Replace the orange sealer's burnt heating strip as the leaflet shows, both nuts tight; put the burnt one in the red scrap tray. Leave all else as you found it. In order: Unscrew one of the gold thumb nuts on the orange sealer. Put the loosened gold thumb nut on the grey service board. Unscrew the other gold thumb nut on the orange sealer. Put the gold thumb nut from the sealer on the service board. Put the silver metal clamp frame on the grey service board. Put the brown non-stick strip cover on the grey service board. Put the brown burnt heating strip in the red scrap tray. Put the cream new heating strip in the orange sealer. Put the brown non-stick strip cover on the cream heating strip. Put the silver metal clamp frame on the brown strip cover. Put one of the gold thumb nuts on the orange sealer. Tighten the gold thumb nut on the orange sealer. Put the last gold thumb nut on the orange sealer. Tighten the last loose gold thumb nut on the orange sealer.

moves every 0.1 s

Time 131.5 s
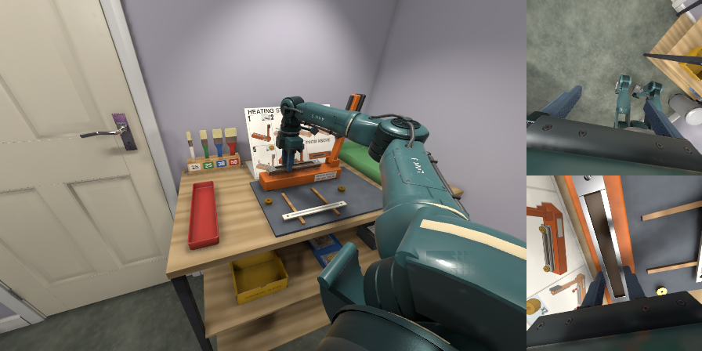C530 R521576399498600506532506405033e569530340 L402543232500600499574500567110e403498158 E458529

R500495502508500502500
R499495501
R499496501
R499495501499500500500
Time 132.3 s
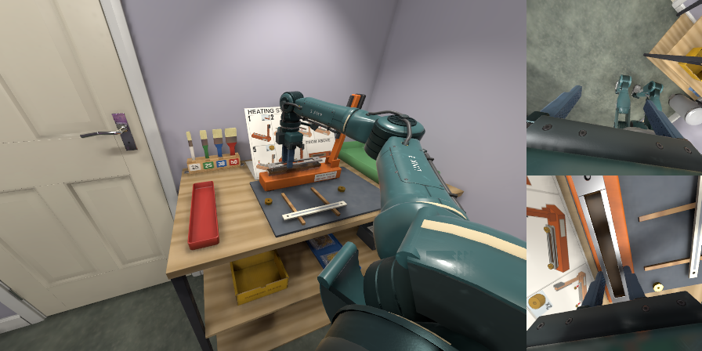C530 R521572399500600500532500405033e567529340 L402543232500600499574500567110e403498158 E458529

hold
hold
R500491500
R501484497e500493499
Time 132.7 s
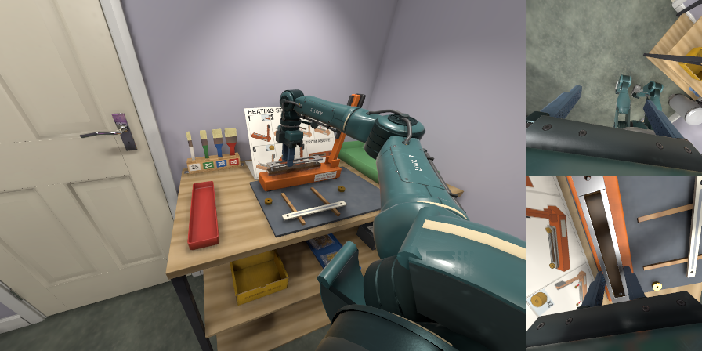C530 R521570399500600501532500405033e567529340 L402543232500600499574501567110e403498158 E458529

R505486483e514496493
R510494467
R514501457499500500500
R514507456
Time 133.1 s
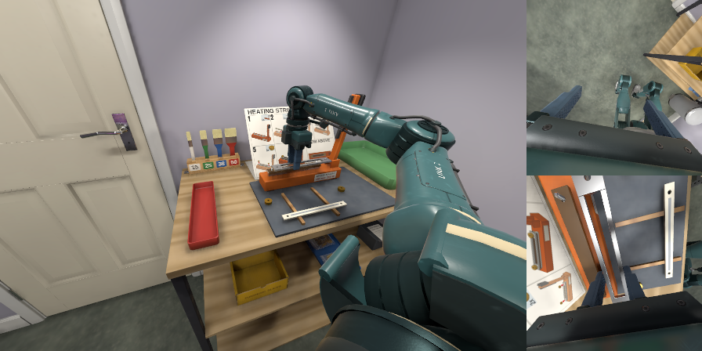C530 R525568385500600501532501405033e578531336 L402543232500600499574500567110e402498158 E458529

R511519466
R506529479
R503536491
R501536497
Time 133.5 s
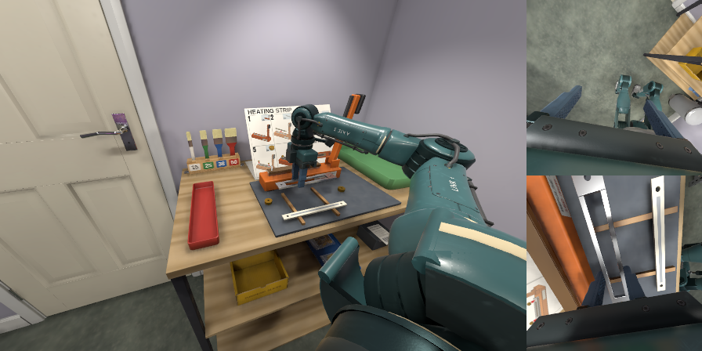C530 R528581377501600500532500405033e586538331 L402543232500600499574500567110e403498158 E458529

R500530499
R500522500
R500515500
R500510500500500501510
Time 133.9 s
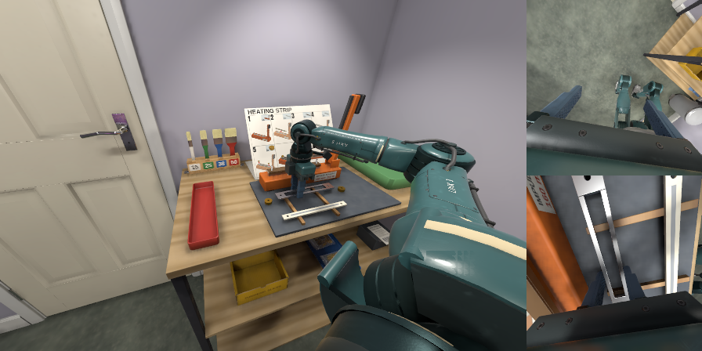C530 R528590377500600500532500405034e587540330 L402543232500600499574500567110e403498158 E458529

R500505500
hold
R500500500
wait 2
R500490500
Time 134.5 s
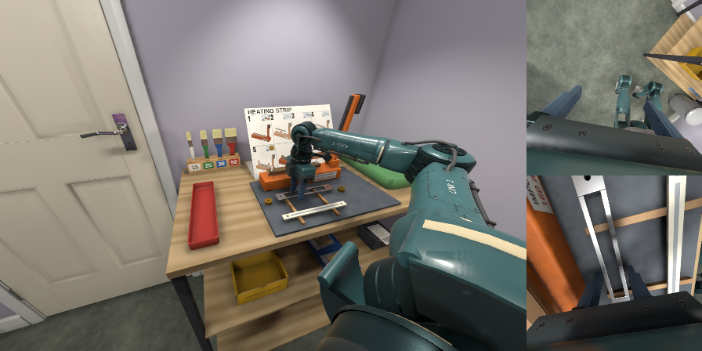C530 R528591377500600500532500405043e587541330 L402543232500600499574500567110e403498158 E458529

R500479500
R500466500
R499457502
R497455509e488482507
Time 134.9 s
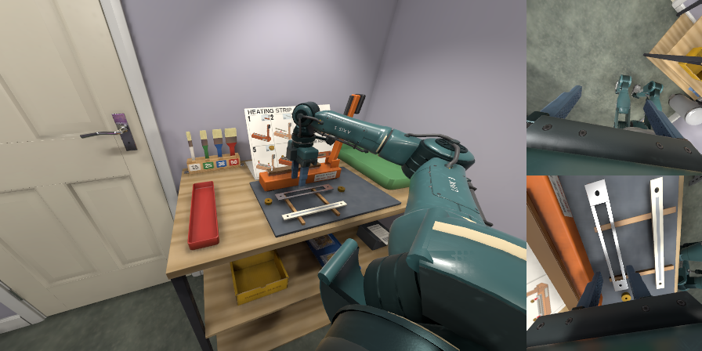C530 R528575378499600500532500405043e586538331 L402543232500600499574500567110e403498158 E458529

R494459519500500499497e480476511
R490474533e471476515
R487489542e465481517
R487499541e465485515
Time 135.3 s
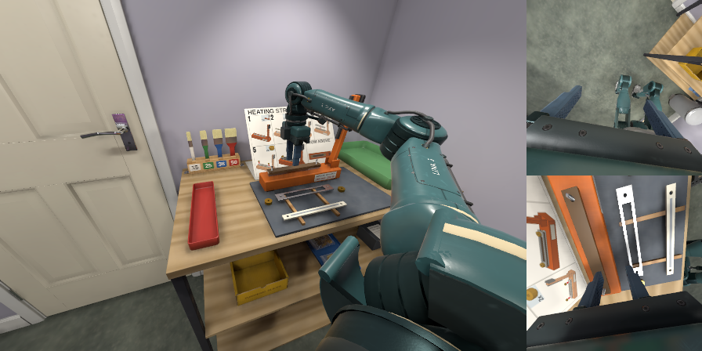C530 R523565392500600499532499405040e574529337 L402544232500600499574501567110e403498158 E458529

R489504533
R494509520
R498512508
R501509502
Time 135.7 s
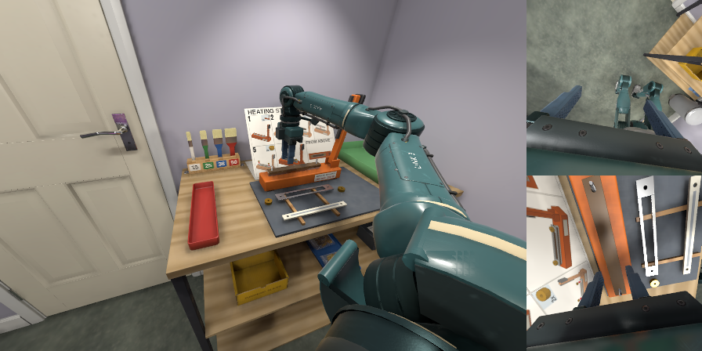C530 R520569399500600499532499405040e566527340 L402543232500600499574500567110e403498158 E458529

R501504500
R500502500
hold
hold
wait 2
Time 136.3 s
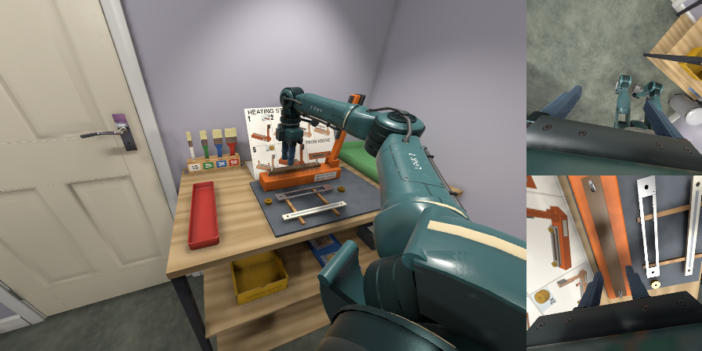C530 R521569399500600500532500405040e566527340 L402543232500600499574500567110e403498158 E458529

R500507500
R500513500
R500515500
R500514500500500500497
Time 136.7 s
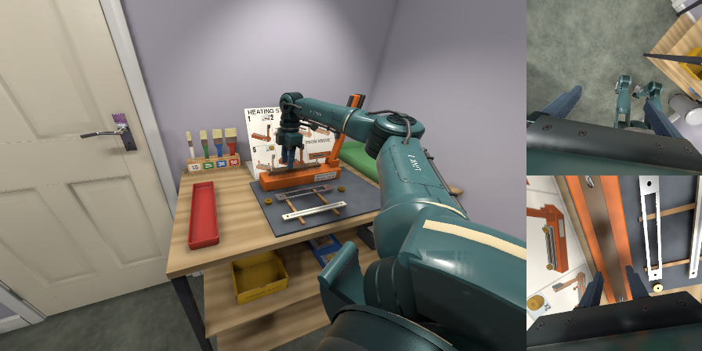C530 R521574399500600500532500405040e567529340 L402543232500600499574500567110e402498158 E458529

R500513500
R500511500
R500506500
hold
